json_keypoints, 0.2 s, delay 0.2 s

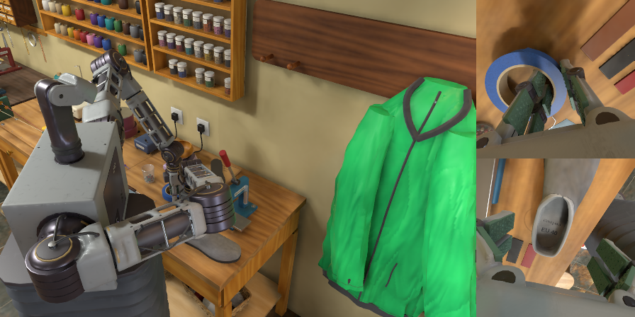R 307 276 981, 0 -1 -100, -60 -80 1, 112. L 233 527 896, 0 0 -100, 26 -97 0, 25. Camera 322 -795 2002, 11 81 -57, 99 -12 2
{"right": {"points": [307.1, 276.5, 1100.6, 346.6, 328.3, 980.2, 267.3, 222.9, 981.0]}, "left": {"points": [232.6, 526.6, 1015.8, 238.6, 505.0, 895.8, 227.0, 548.2, 895.8]}}

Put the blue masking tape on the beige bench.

{"right": {"points": [307.4, 276.4, 1100.2, 347.1, 328.3, 979.8, 267.9, 222.8, 980.6]}, "left": {"points": [233.0, 527.0, 1011.5, 235.7, 517.8, 891.5, 230.6, 537.1, 891.6]}}
